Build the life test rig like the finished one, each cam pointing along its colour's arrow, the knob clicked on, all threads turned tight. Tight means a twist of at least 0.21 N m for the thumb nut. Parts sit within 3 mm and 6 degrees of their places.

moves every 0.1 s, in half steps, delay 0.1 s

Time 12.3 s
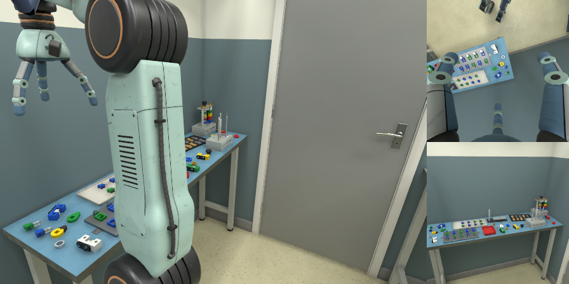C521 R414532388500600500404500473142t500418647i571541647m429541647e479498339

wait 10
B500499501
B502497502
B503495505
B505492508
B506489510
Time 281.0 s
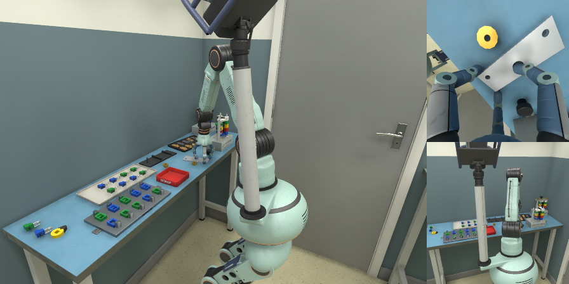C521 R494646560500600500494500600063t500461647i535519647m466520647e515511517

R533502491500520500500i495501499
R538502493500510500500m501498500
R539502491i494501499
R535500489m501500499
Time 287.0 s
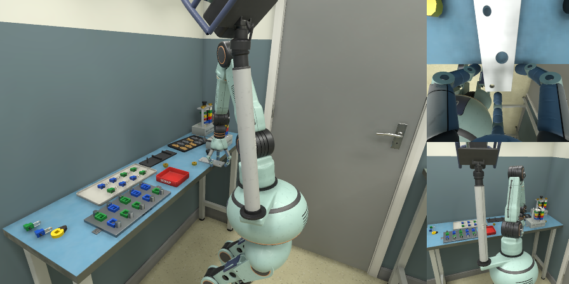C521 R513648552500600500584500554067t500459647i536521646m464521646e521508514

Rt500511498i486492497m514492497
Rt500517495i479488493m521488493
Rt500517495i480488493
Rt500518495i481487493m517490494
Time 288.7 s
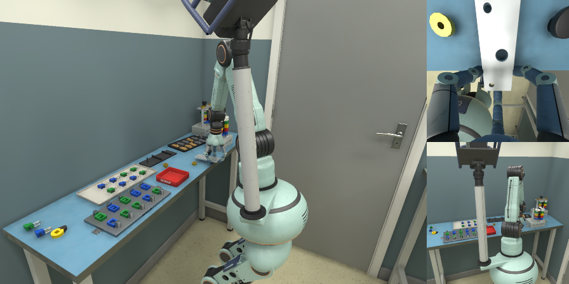C521 R507643555500600500584500554051t500464646i531518646m474515645e521507512

Ri482482492
R500498500
hold
R500498500
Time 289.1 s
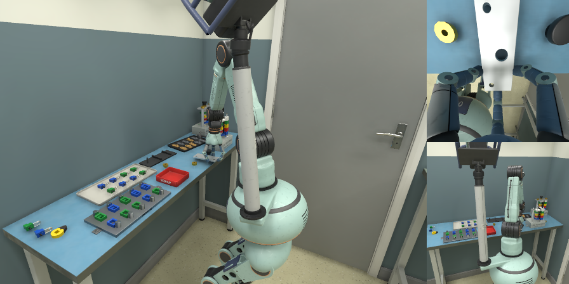C521 R506643555500600500584500554051t500464646i531518646m475514645e521507512

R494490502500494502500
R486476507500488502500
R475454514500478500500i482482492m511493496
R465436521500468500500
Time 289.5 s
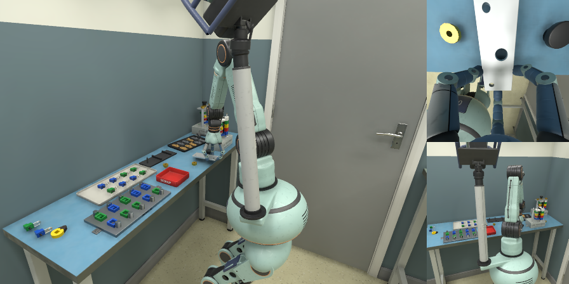C521 R504639556500600500580500559051t500464646i532517646m475514645e522505509

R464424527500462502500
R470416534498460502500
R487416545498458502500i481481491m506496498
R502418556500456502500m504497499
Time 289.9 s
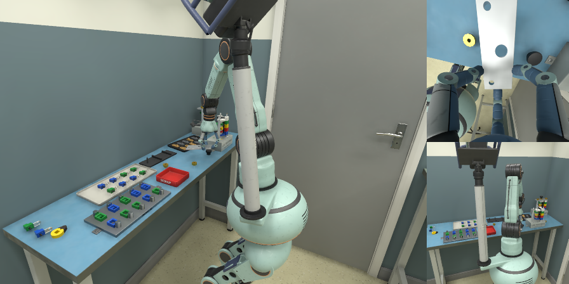C521 R498623563499600499560501580047t500464646i532517646m480511643e525503503

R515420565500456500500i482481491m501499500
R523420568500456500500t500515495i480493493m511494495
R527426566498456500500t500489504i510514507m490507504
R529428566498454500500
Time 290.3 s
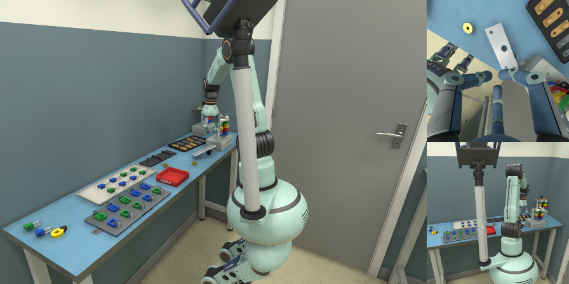C521 R501605576499600499531502595015t500482641i512502638m486508641e527503505

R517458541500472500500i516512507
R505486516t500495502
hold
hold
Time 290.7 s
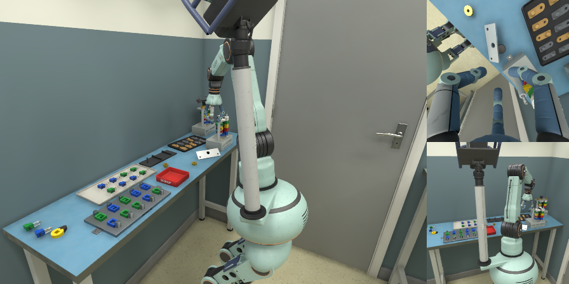C521 R504597583499600498514502599047t500468646i527516646m473516646e527504507

R504512496502490502500t500491500i508504500m492504500
R509526487506476504500
R518548477512458503500i507504500m493504500
R524570468518440505500i503502500
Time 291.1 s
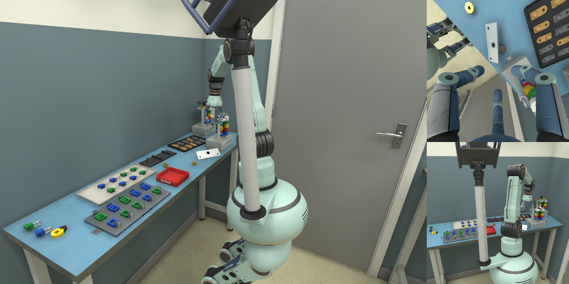C521 R505601582497600501502499600062t500461647i534519647m467519646e528503504

R522588470524428504500
R516596479528424502500
R509596489528426498500
R504594494526428494500
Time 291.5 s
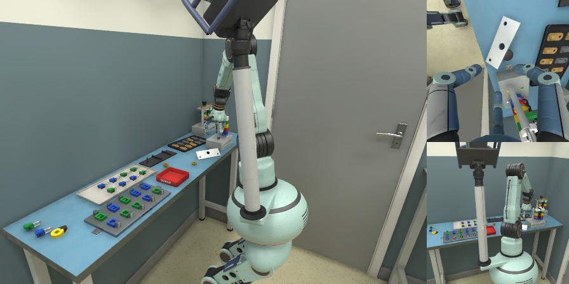C521 R509620577490598516452481586066t500459647i535520647m465521646e528502504

R502574498522444494500
R502552498516462495500
R502532498510480497500
R500520500
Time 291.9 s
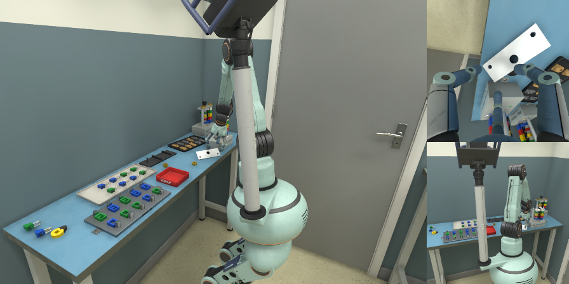C521 R510635577486596526424473559066t500459647i535520647m465521646e526505511

R500512500
R500508500
hold
hold
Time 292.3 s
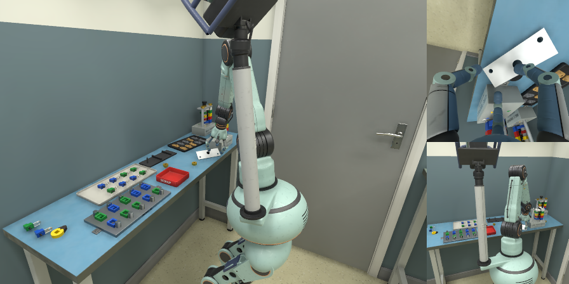C521 R510637577486595526423473558066t500459647i535520647m465521646e525506512

hold
R498502500500498500500
R496506500502496498500
R494508500504494498500
R494510500504494500500
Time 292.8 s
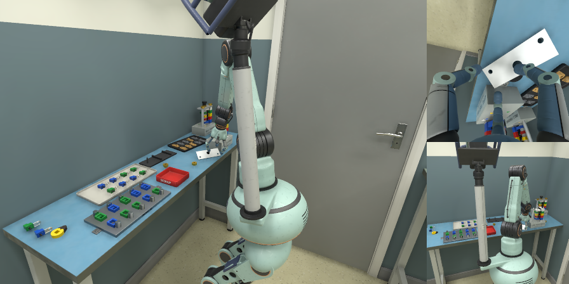C521 R509638577486595527422473556066t500459647i535520647m465521646e525506513

R496510504502496500500
R498510506
R498510506
R496510504
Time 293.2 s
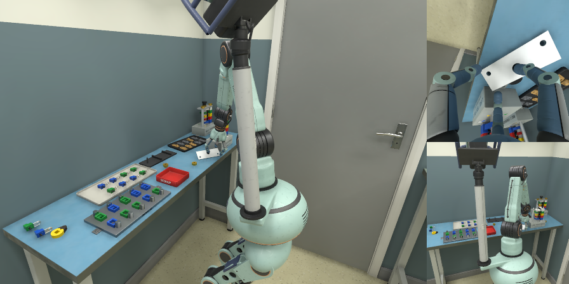C521 R508640578486595528421472554066t500459647i535520647m465521646e524507515

R496510504
R498508504
R500506502
hold
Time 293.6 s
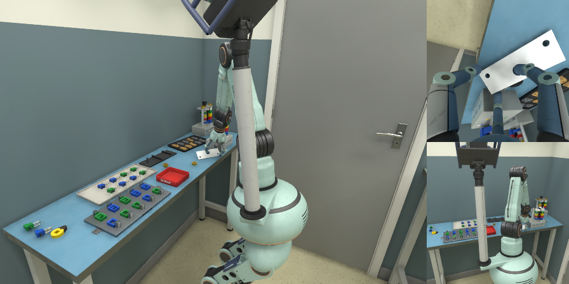C521 R508642579486595528421472554066t500459647i535520647m465521646e523509517

hold
hold
R502500494
R505500488i501500500
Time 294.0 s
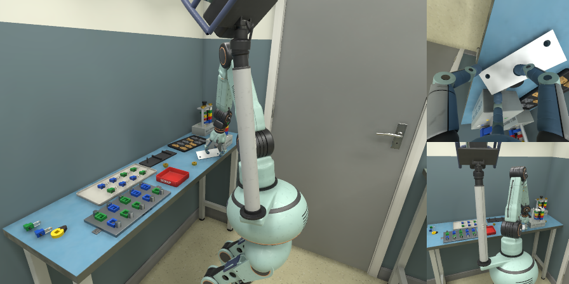C521 R508643579485595528421472554066t500459647i535521647m465521646e523508517

R510500479
R514500477
R511498481i501499500
R505500488
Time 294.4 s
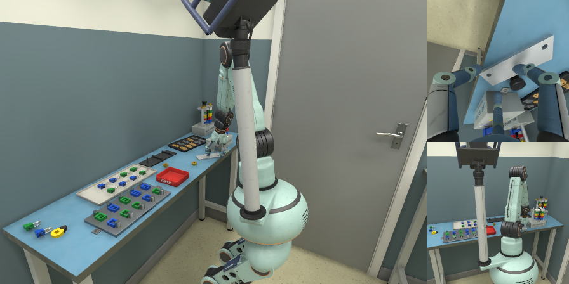C521 R510642575485595528421472554066t500459647i536521646m465521646e524507515

hold
hold
hold
R494498502494502498500t500503500i497498500m503498500
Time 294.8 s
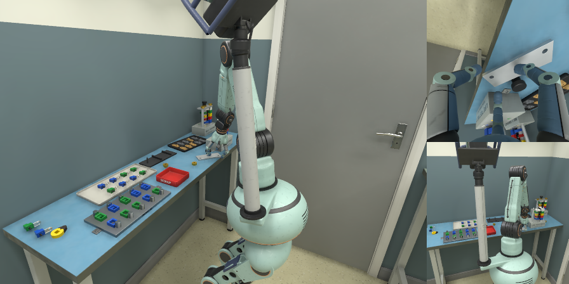C521 R510642574485595528421472554066t500459647i536520646m465521646e524507514

R492498507488504497500t500508499i490494498m510494498
R493500513481506493500t500504499i495497499m505497499
R493500515475508490500t500499500i501501500m499501500
R493498515475510488500
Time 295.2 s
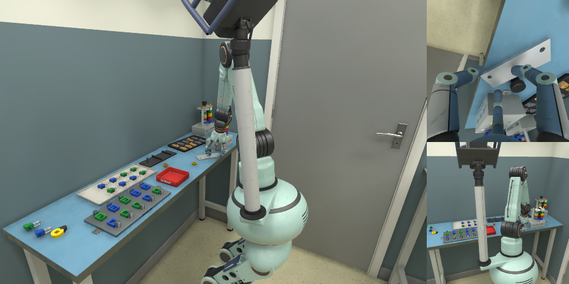C521 R509642575490598518422481559053t500464646i529517645m471517645e523509518

R493498515477510488500m496502501
R493500513481508489500
R495500508483506493500
R498500504492504497500
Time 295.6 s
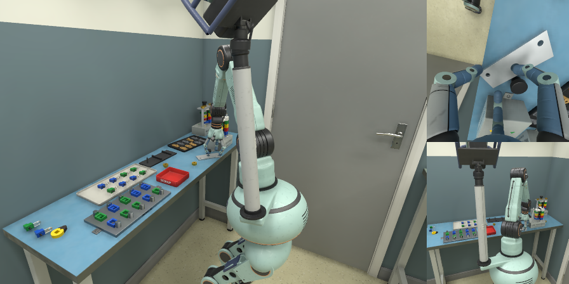C521 R508642577499600502425498566062t500461646i534519646m467519646e521512523

hold
hold
hold
R500502502
R500506504
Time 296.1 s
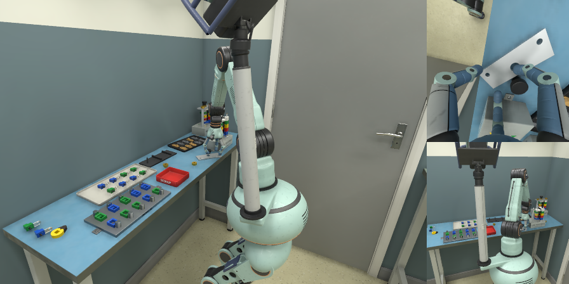C521 R508642577500600500426500567062t500461646i534520646m467519646e520513524

R500508504
R502510502
R502512500
R500512500
